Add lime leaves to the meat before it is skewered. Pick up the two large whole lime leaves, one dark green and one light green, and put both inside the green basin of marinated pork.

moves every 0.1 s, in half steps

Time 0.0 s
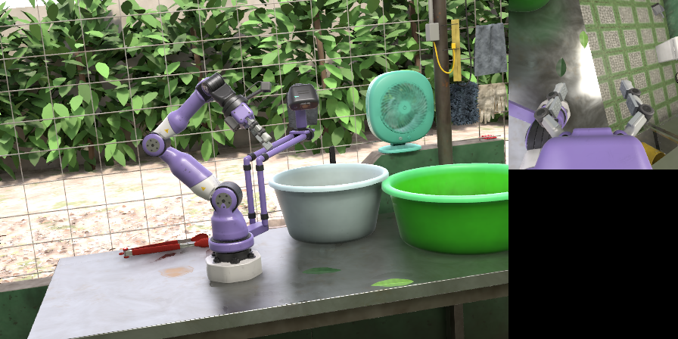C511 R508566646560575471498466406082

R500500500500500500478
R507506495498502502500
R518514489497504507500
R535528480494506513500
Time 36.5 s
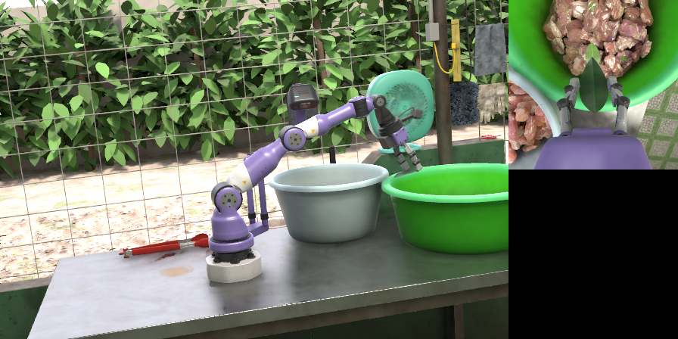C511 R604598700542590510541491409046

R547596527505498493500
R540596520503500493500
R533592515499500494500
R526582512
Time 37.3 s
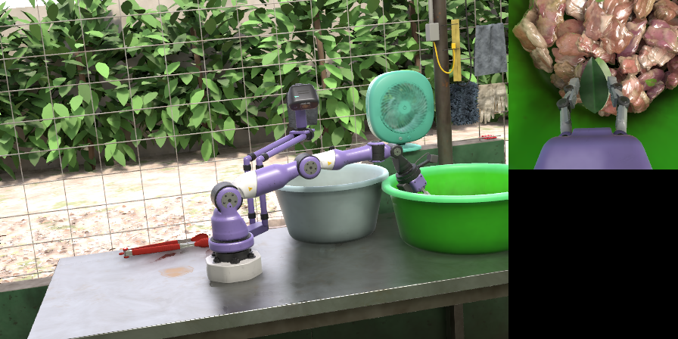C511 R617632707547587513542490410046

hold
hold
hold
hold
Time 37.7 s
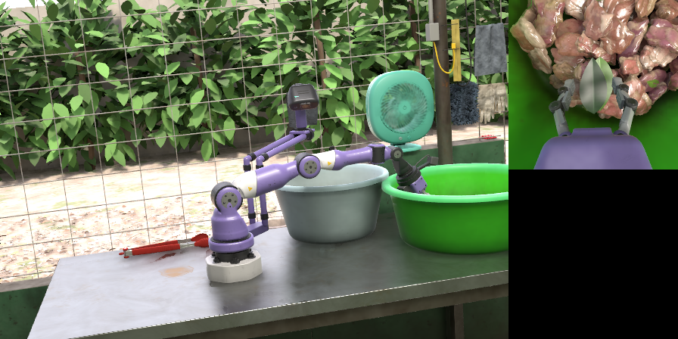C511 R617633707548587513542491410060

hold
hold
hold
R498488500
R496472499
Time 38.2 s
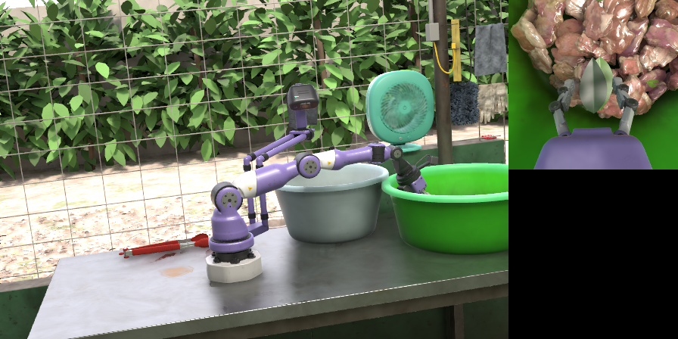C511 R617632707548587513542491410061

R489452498
R483436495
R472422492
R462414492498498502500
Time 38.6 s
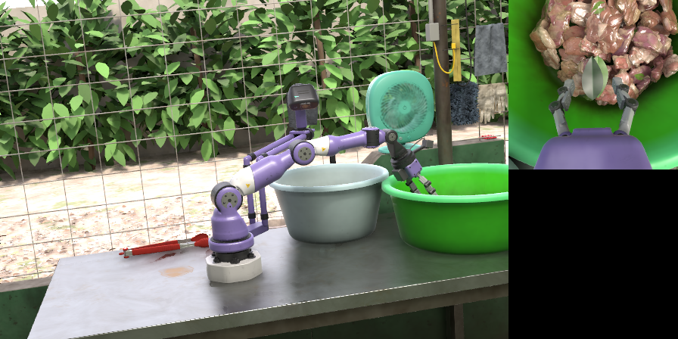C511 R613618705548587513542490410061

R454414489497498505500
R445420487497498505500
R435428484497496505500
R428434481495496507500
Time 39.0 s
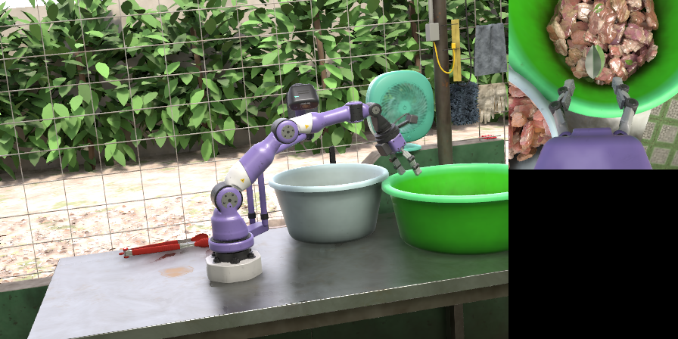C511 R601600703546588512544490411061

R428444481495498507500
R432456483497498507500
R443468485
R453476487499498504500
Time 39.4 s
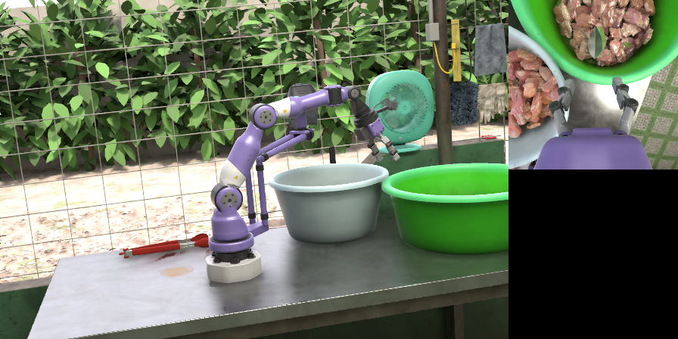C511 R588590699543590511545489412061

R464486492
R477492494498500502500
R489496496
hold
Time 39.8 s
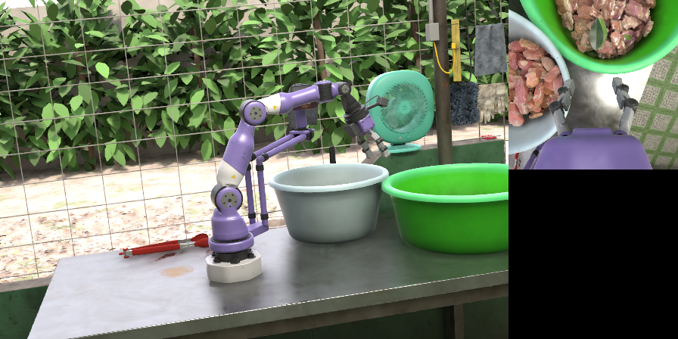C511 R581587698541590510546489412061

hold
hold
hold
hold
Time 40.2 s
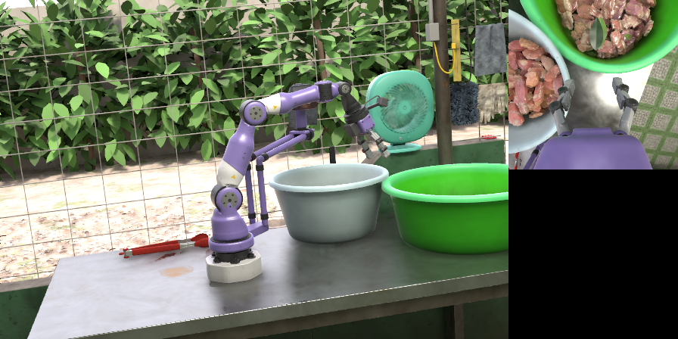C511 R581587697541591510546489412061

hold
hold
hold
hold
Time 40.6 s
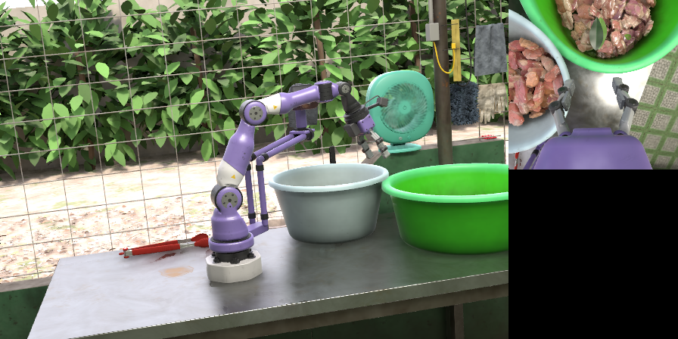C511 R581587697541591510546489412061

done
